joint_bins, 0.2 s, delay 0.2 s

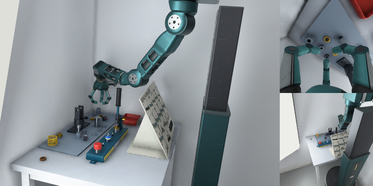R joints 21 30 70 -32 -77 -123, 533 -229 93, 1 1 -100, -23 97 1, 36, tips 0 -26 136, 23 13 137, -23 13 136. Torso joints 759. Base. Camera -43 1153 563, 23 -94 -25, -96 -25 8

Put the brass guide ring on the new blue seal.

128 129 114 125 139 135 62 128 128 128 128 128 128 128 128 128 128 128 128 128
